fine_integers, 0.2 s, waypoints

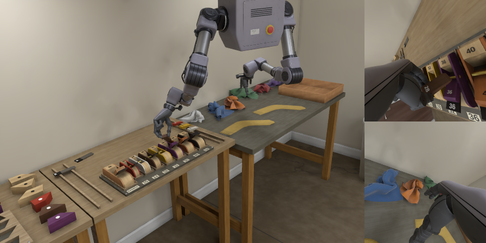R 330 -196 1021, 7 -13 -99, 94 -32 11, 96, tips 15 -12 123, 26 105 124, 5 106 125, -16 106 122, -40 102 103. L 32 505 980, -65 13 -75, -52 -79 32, 21, tips 16 -28 124, 22 -64 126, 5 -63 125, -12 -43 55, -28 -40 51. Base. Camera -1430 1008 1698, 85 -35 -39, -41 -91 -6
33031,-19562,102147,24419,17339,-216,9600,1504,-1207,12306,2592,10543,12444,500,10634,12532,-1610,10619,12174,-3972,10203,10318,3185,50527,97959,26714,-9668,-10721,2087,1629,-2762,12403,2197,-6406,12564,500,-6292,12511,-1180,-4311,5549,-2775,-4021,5106,0,0,0

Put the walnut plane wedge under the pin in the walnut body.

33035,-19579,102174,24418,17337,-217,9600,1499,-1201,12307,2592,10539,12445,500,10631,12533,-1610,10615,12175,-3972,10200,10320,1694,52309,98409,27599,-7617,-11631,629,2322,-7766,9501,1993,-3456,11231,500,-3747,11111,-1164,-4268,5587,-2756,-4032,5108,0,-2,0
